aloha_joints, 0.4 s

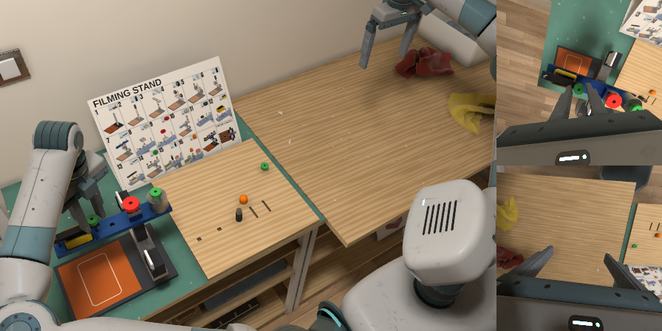R joints 123 40 -108 64 -70 104 -158, 682 -398 348, 0 0 -100, 0 100 0, 128. L joints 122 64 -106 94 104 -102 -120, 561 482 259, 0 1 -100, 52 -86 0, 35. Torso joints 621. Camera -92 431 1123, 57 -30 -76, -44 -90 2
[2.129, 1.125, -1.848, 1.644, 1.816, -1.782, -2.088, 0.27, 2.139, 0.706, -1.878, 1.118, -1.220, 1.822, -2.751, 1.00, 0.621]

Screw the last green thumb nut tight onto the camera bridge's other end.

[2.159, 1.093, -1.826, 1.604, 1.841, -1.833, -2.053, 0.27, 2.139, 0.706, -1.878, 1.118, -1.220, 1.822, -2.751, 1.00, 0.621]
